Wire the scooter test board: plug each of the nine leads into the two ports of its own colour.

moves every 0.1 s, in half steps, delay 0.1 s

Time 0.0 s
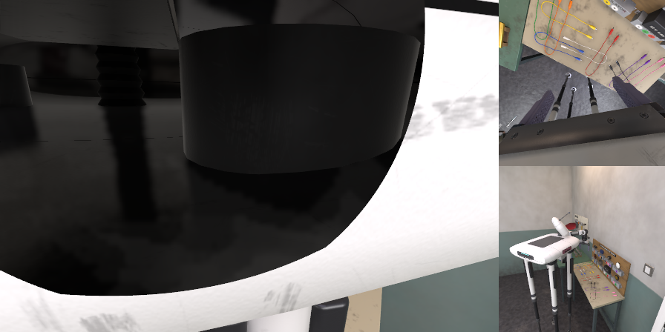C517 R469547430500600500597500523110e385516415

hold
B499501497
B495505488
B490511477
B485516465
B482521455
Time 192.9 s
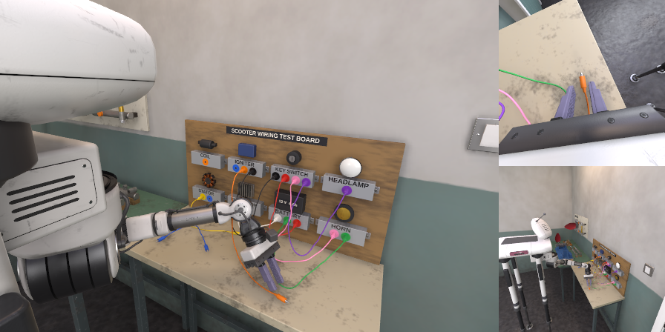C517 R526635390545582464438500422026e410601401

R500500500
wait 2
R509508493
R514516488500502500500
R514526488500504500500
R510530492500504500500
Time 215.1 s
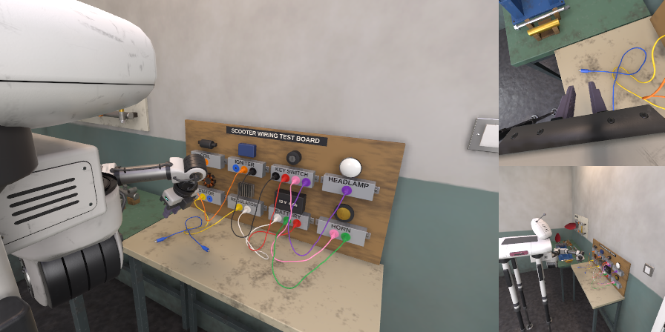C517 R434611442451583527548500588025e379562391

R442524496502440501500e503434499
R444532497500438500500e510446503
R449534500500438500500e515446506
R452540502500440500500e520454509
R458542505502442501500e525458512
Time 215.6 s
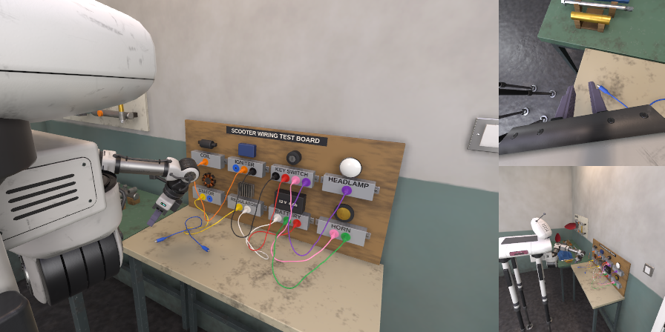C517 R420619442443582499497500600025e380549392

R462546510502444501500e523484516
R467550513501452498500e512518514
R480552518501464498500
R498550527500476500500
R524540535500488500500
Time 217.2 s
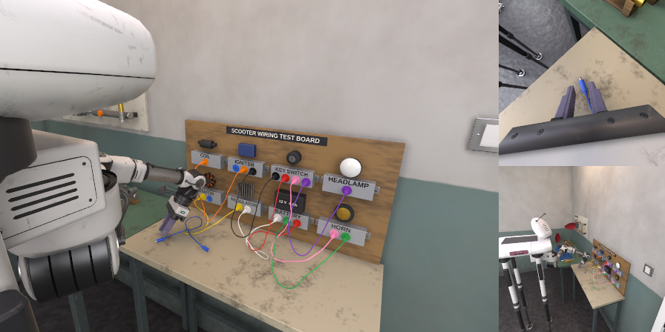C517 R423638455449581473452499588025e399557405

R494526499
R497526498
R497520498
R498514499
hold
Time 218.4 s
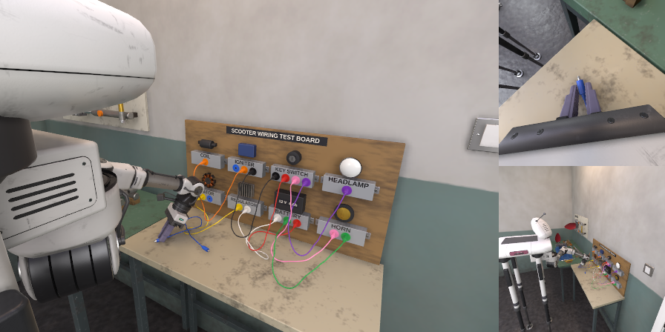C517 R422644454449581473453499588012e398560405

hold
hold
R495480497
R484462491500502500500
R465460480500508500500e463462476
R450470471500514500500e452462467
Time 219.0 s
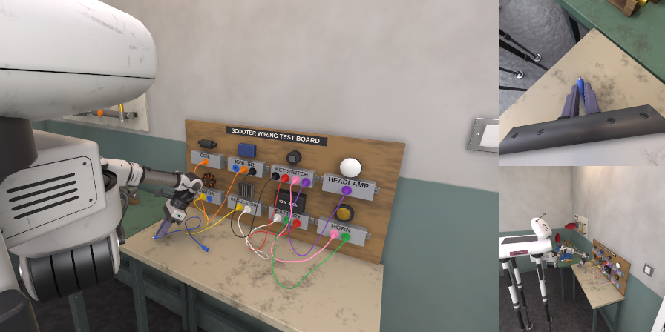C517 R420639453448582474454499589011e396558404

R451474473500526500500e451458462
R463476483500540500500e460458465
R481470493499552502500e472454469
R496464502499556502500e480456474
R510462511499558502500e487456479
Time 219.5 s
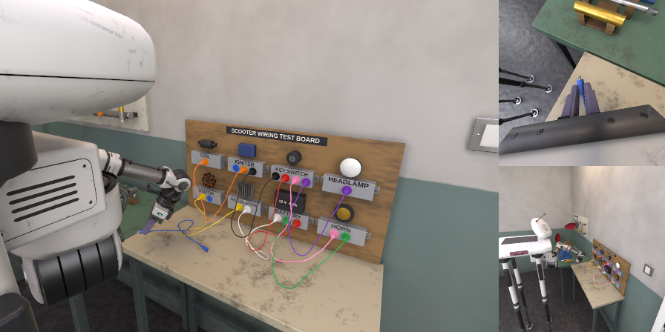C517 R411631449443582493488499599011e385546395

R521466515499560502500e492460482
R525468517498560499500e492462479
R526468520498560499500e485470475
R527468521500560500500e472494472
R529472522500560500500e471500471
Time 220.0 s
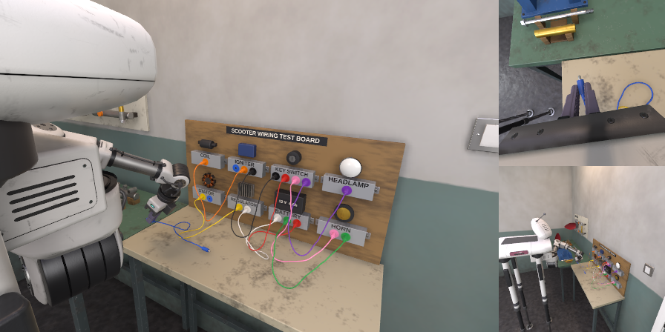C517 R418620454449582528548500588011e380536387

R530474524500560500500e478488471
R531476525500560500500e473500470
R531478525500560500500e468520472
R532482528500560500500e469512470
R533484531500562500500e480500474
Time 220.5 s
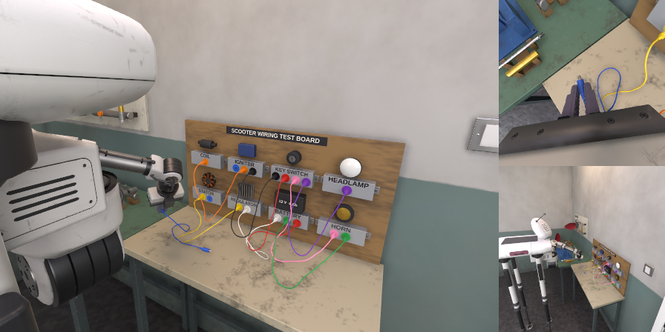C517 R426614460469582549585500553011e374537381

R535486532500562500500e484498477
R535490532500560500500e484498479
R535494532500560500500e489504487
R535494532500560500500e490504489
R534496534500560500500e495508497
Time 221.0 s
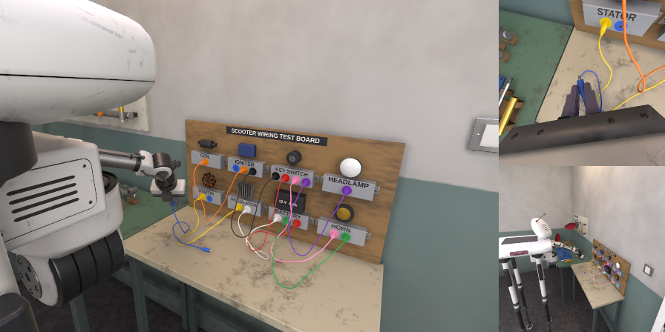C517 R436611469504582557600501492011e370537376

R534498534500556500500e499514506
R534500534500550500500e504518514
R539502541500538500500e517522531
R547504551500526500500e528526544
R556510563500514500500e544528560
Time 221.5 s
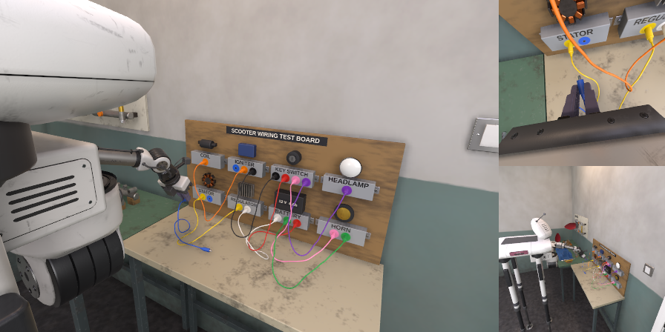C517 R446612480526582551589500454011e373542382

R556514570500506500500e553526564
R544516556e547520551
R525510536e529512529
R512504519
R507502509
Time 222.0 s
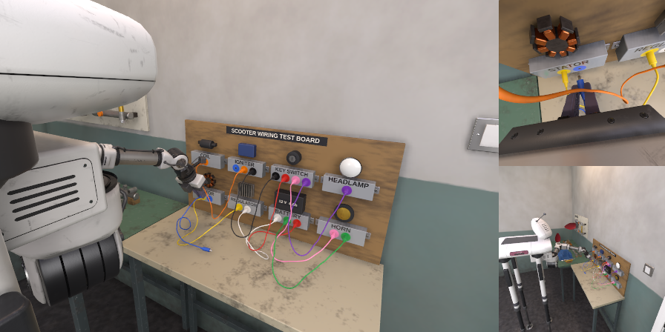C517 R456615492527582550587500451011e383547393

hold
hold
hold
hold
hold
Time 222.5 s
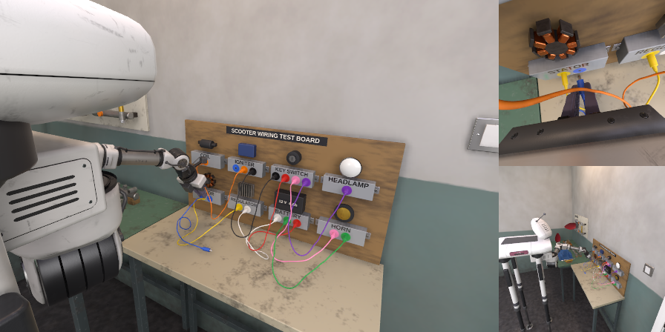C517 R457615493527582550587501451011e384547394

R501510503
R501522505498500499500
R503532506497502501500
R504534509496502502500
R506524513
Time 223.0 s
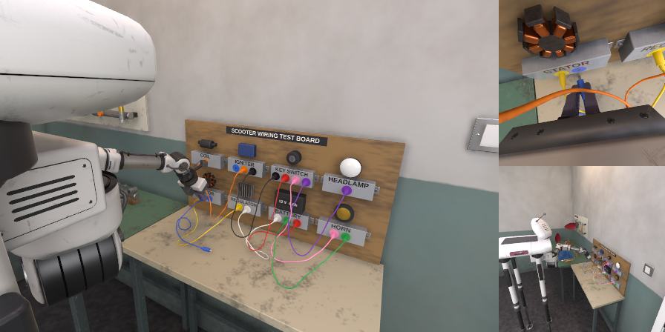C517 R457621494527583549587500451011e385550396

R507512516
R510504515e516498512
R508500514
R508498514
R509500517
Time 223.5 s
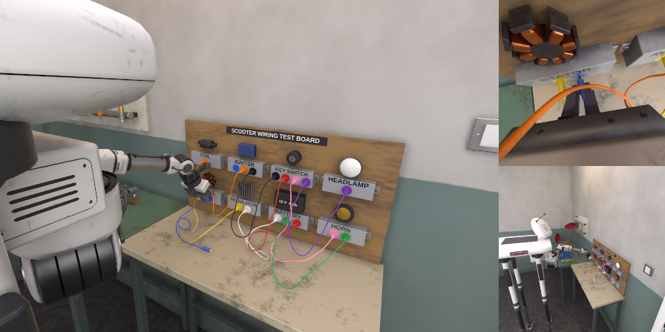C517 R459623497527584548587501450011e389552399

R509498519
R509498519
R509498517
hold
hold
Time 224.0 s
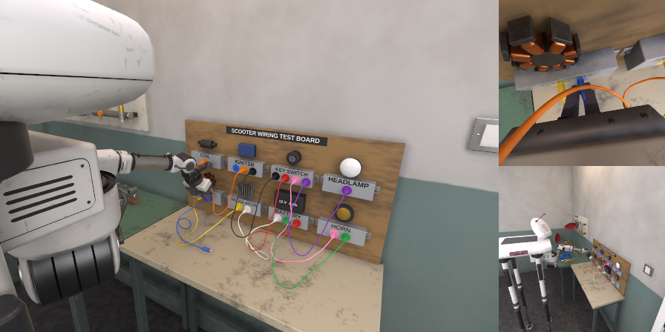C517 R460623499526585546587500451011e391553401

R503498506504500498500
R498500499501500498500
R499500497
hold
hold
R499498497500500500514
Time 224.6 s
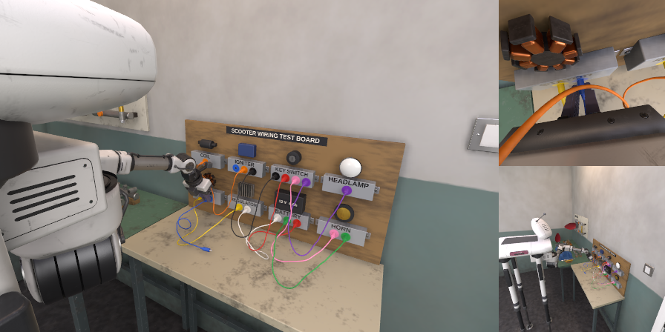C517 R460623499527584547587500451011e391553400

hold
hold
hold
R500500500
hold
R497492494
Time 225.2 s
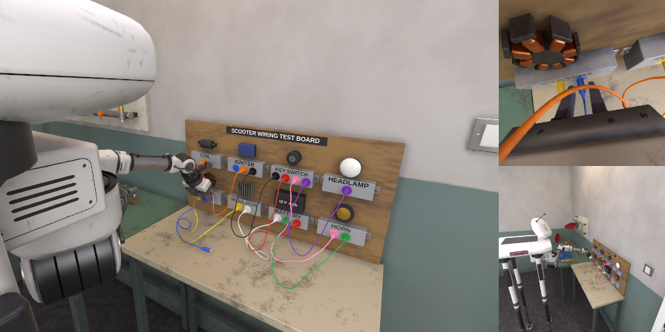C517 R460623499526584547587500451025e390553400

R491478483503500499500
R481462468506500497500e464470470
R473450447513500494500e443462448
R464448430517504491500e425466426
R461458419517510491500e421480414
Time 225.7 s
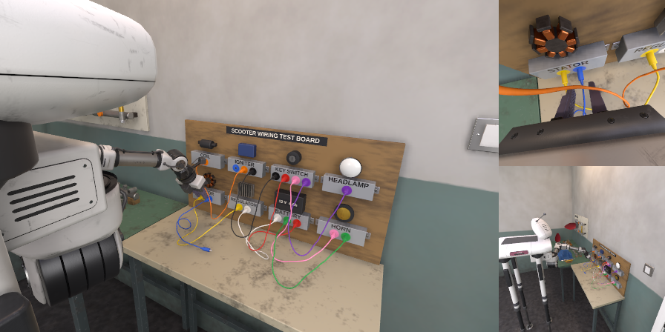C517 R454612488530579554587501450025e378546389

R462468418512520491500e425492410
R468474423506532494500e440506421
R474482427501542498500e450524431
R482488424499552502500e459544443
R490498422496556502500e468556456
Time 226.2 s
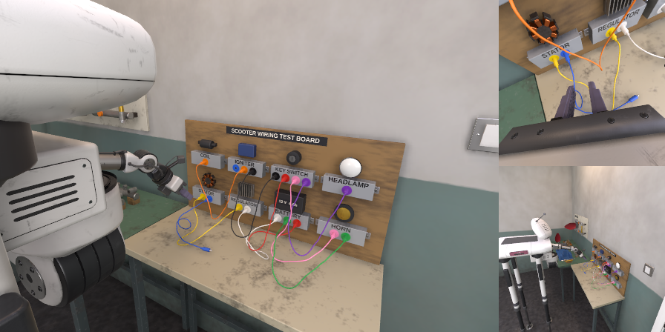C517 R446606468547574548571501429025e364546371

R500510426495558504500e482556475
R513524431497558505500e494550494
R523536437496558507500e501550510
R531546444496558507500e511542525
R535554449498560508500e517536533
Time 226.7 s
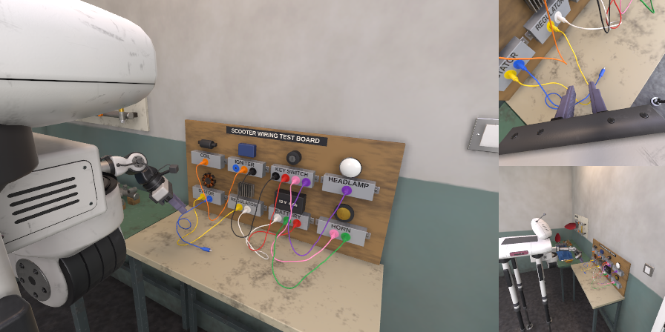C517 R449611450560578516525501403025e360560365

R538558459498558508500e527532546
R540560472499554509500e532526551
R540564484501548505500e539532556
R540566495501540503500e541536552
R535558504500528500500e537532543
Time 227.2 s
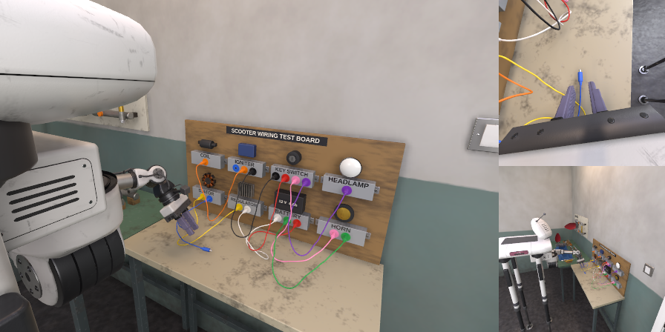C517 R459628441556582486475501403025e367569378

R525542508500516500500
R515524506500508500500
R508512502
hold
hold
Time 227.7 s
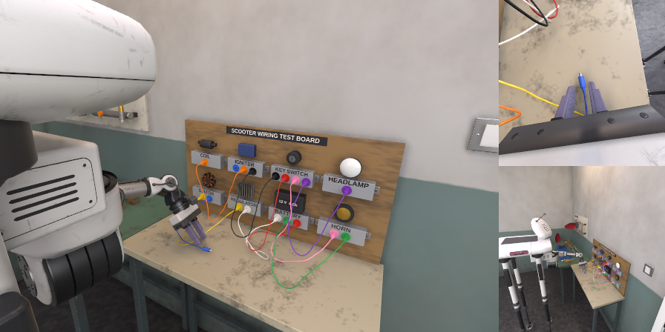C517 R464636442554582480464500407025e374575385

hold
hold
hold
hold
hold
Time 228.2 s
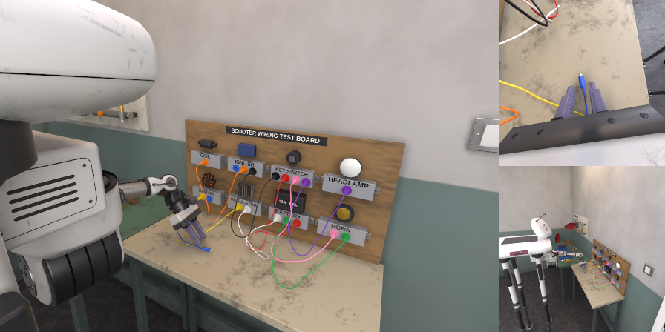C517 R464636442554582480464500407025e374575385

hold
R508508498
R517516494499500502500
R519526495499498502500
R514530496
R506526497
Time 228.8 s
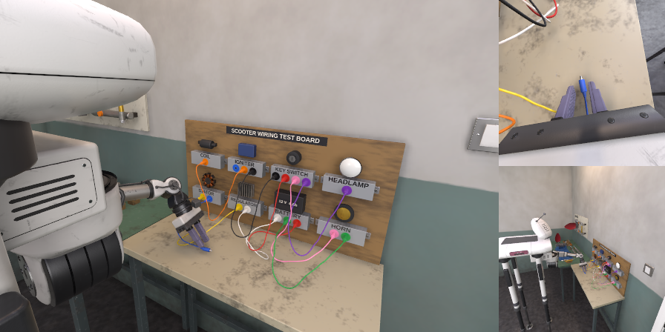C517 R467640441553582480465500406025e376578386

R503518499
hold
hold
R500500500500500500474
hold
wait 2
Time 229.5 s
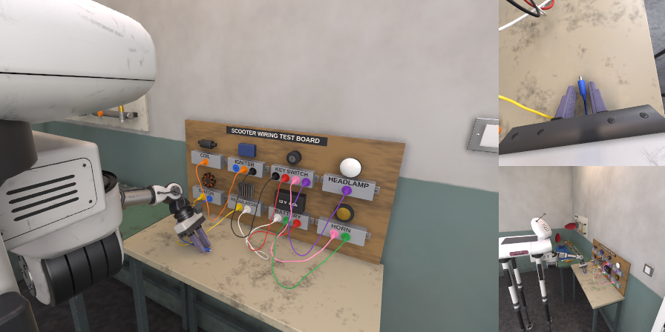C517 R468644441553582480465500406025e376579386

hold
hold
hold
hold
R500478500e496484500
R500454500500498500500e493470500
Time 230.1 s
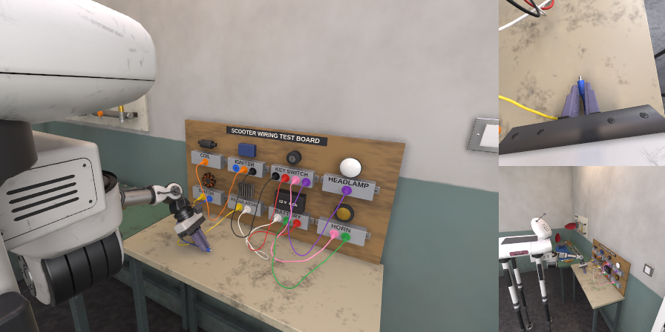C517 R468644441553582480465500406011e376579386

R500426500500492500500e485458494
R502406501500484500500e481448489
R503396502500472500500e476440481
R504394505498460499500e475436476
R505394507498450499500e478426473
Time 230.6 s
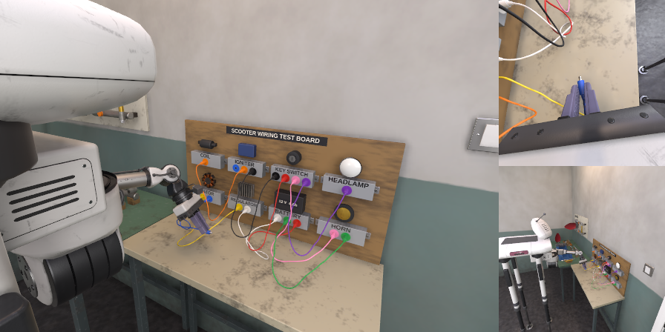C517 R468623441555582487477500403011e372567384

R509394512500444500500
R512394519500442500500
R512398523500442500500e504402481
R516402528500442500500e515396486
R519408532500446500500e524414495
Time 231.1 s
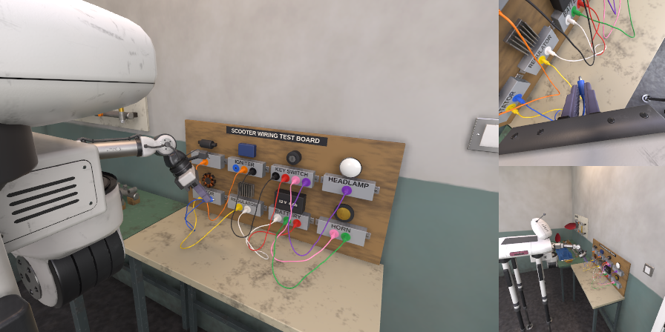C517 R470594446554582516529500404011e369543377

R522424538501450498500e530450513
R525440549501452498500e534476529
R529458561501452498500e544492547
R534472569500454500500e552508561
R538486578500458500500e563512567
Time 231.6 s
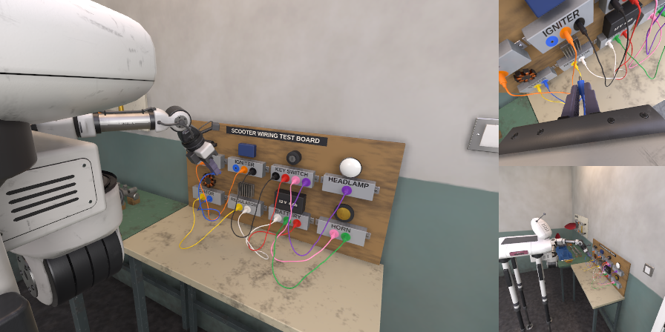C517 R476575458541582540570500428011e378530383

R540498582500464500500
R532504565502474501500
R520504542503484499500
R510502522501492498500
R503502511
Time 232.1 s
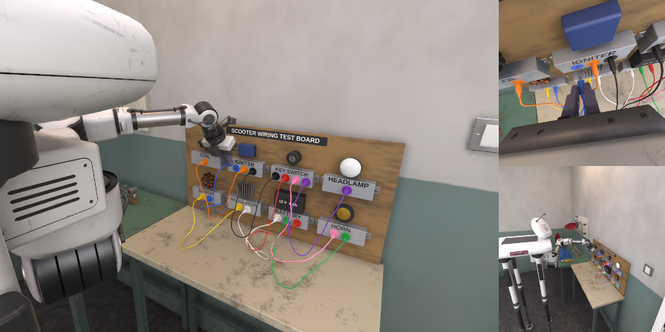C517 R485574476528582550587501451011e393531396

hold
R500500500
hold
hold
hold
